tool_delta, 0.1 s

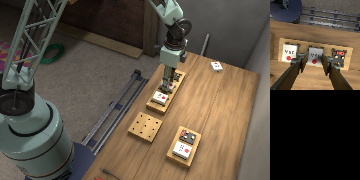R 169 812 759, 0 100 0, 47 0 88, 49. Base. Camera 886, 0 75 66, 100 0 0

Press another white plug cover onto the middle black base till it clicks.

R500500504500500500490 B500500500
